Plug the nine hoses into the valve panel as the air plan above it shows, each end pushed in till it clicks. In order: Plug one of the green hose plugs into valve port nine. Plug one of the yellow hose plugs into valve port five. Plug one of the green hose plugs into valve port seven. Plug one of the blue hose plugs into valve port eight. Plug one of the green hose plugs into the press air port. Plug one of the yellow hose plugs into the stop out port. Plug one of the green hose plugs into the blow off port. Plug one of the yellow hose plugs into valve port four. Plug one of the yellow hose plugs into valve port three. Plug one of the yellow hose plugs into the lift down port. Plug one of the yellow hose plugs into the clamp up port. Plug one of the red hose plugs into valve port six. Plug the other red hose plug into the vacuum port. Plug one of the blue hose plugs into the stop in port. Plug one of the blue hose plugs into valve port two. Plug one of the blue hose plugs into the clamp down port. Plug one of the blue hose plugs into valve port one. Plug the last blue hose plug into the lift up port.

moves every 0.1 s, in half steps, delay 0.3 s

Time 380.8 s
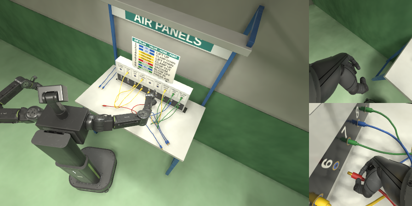C554 R529842500477570568571559462004t515526591i515547593m505538552r491536547l482535543e504776408 L296796477562578504557458429014t514479590i514442591m505463562r492466556l482467550e252763389

Rt501517490i505482486m500501499r500501500
Rt500512493i503486490r500501499l500501499
Rt500511494
hold
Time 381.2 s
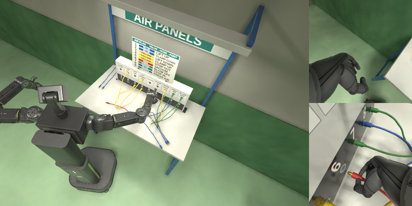C554 R531842504478570568571559463004t515526591i515547593m505538552r491536547l482535543e501778413 L296796477562578504557458429014t514479590i514442591m505463562r492466556l482467550e252763389

Rm500499501r500500501l500499501
R497496494
R491490483
R483482465499498497500
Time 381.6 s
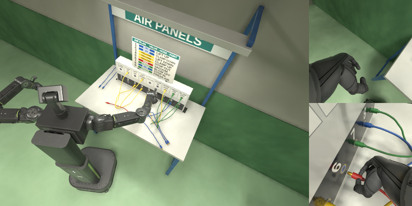C554 R531842504478570568572559463005t514525591i516547593m505539552r491537546l481536542e501778413 L296796477562578504557458429014t514479590i514442591m505463562r492466556l482467550e252763389

R471470445497496496500
R462460424497494494500t501513494
R455452413497492494500t501515492i503484488
R454446406497490494500t502517490i504482486l501500500
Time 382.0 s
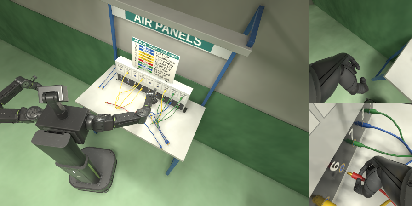C554 R530841502478570568572558463004t514525591i516547593m505538553r491537547l481535543e503777410 L296796477562578504557458429014t514479590i514442591m505463562r492466556l482467550e252763389

R455438404495488493500t502519489i504480484
R458430403493488492500t502521487i505479482
R460424404494488490500t503523486i506477480
R462420405494488490500
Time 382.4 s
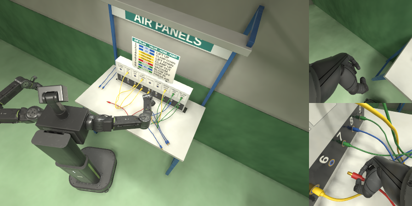C554 R523834488479572566576555464004t514525591i516546593m505538553r491537547l481535543e508769395 L296796477562578504557458429014t514479590i514442591m505463562r492466556l482467550e252763389

R464420404494488490500
R471420405494488490500t503523485
R480424404494490490500
R497428407496492491500e473448405
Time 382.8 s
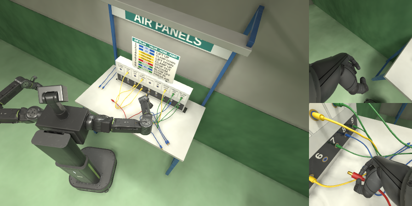C554 R517822472480575563581549468004t514526591i515546593m505538553r491537547l482535543e510759380 L296796477562578504557458429014t514479590i514442591m505463562r492466556l482467550e252763389

R518432407496496491500e466450405
R533436408497500494500
R542438409497502494500
R545440411497502494500
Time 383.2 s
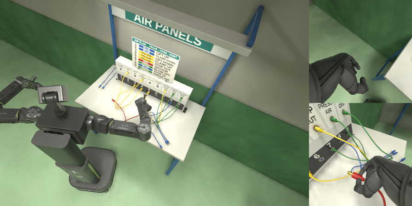C554 R513809456482578559586542471004t514526591i515547593m505538553r491537547l482535543e508748364 L296796477562578504557458429014t514479590i514442591m505463562r492466556l482467550e252763389

R548440410497502494500
R549444413497502494500t502519488i505479483
R553450417498504495500t502514492i504483487m500501499r500500499l500501499
R557460427497506496500t501511494i503486490
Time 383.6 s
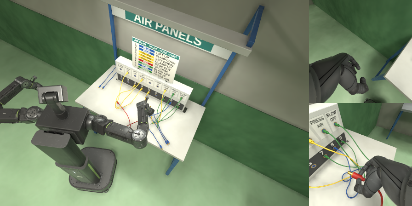C554 R520799441485580558588538470004t514526591i515547594m505538553r491537547l482535543e500740349 L296796477562578504557458429014t514479590i514442591m505463562r492466556l482467550e252763389

R561472436499506497500
R566480443498508499500e481502476
R569486447500508500500
R571488448500508500500
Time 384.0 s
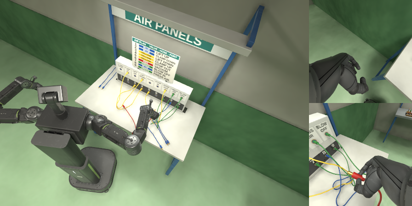C554 R528791429489581558588535469004t514526591i515547594m505538552r491537547l482535542e492735337 L296796477562578504557458429014t514479590i514442591m505463562r492466556l482467550e252763389

R571490448500508500500
R571490448498510499500
R570488450498510499500t502512494m500499501r500500501l500499501
R569488451498510499500t501511495
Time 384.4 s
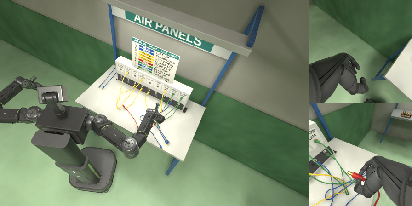C554 R540787418491581558587535464005t514526591i516547593m505539552r492537546l481536542e489736334 L296796477562578504557458429014t514479590i514442591m505463562r492466556l482467550e252762389

R566490452501508498500t502514493i503485489
R558490457501508498500t502512494i503486490
R545492468
R530494480498504499500
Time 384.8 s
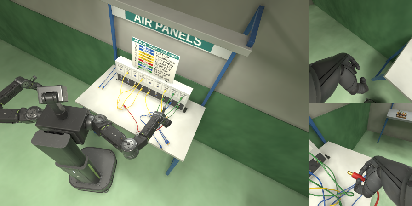C554 R553785409494581558585535460004t514525591i516546593m505538552r492537547l481535542e489736333 L296796477562578504557458429014t514479590i514442591m505463562r492466556l482467550e252762389

R515498490t501511495i503487491
R505498496
hold
hold
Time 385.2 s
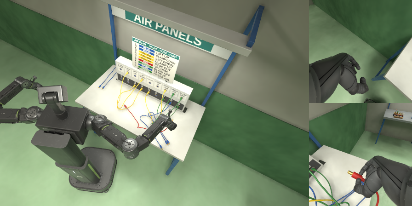C554 R561784404496581559583535457004t514525591i515546593m505538553r492537547l481535543e490738334 L296796477562578504557458429014t514479590i514442591m505463562r492466556l482467550e252762389

hold
hold
hold
R497500501
